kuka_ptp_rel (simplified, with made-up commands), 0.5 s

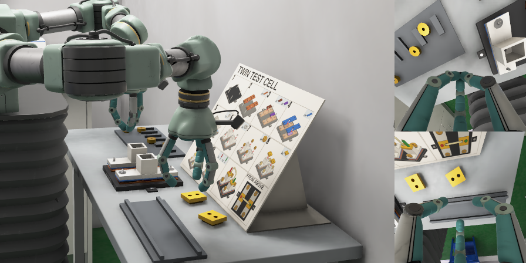R joints 111 70 -111 115 -117 103 -40, 411 -379 100, 0 0 -100, -61 -79 0, 55, tips 0 -35 146, 31 17 147, -31 18 147. L joints 96 27 -95 122 -119 103 -24, 393 79 89, 1 0 -100, 7 -100 0, 3, tips 0 9 147, 8 -4 147, -9 -5 147. Torso joints 338. Base. Camera 10 -1537 535, 32 91 -27, 95 -32 4

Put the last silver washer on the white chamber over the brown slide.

R: PTP_REL {A1 0.02, A2 -0.11, A3 0.03, A4 0.07, A5 -0.01, A6 0.05, A7 0.16}
R: GRIP(55.3)
L: PTP_REL {A1 -1.97, A2 -16.49, A3 3.54, A4 -1.31, A5 -1.79, A6 2.99, A7 20.73}
L: GRIP(0.0)
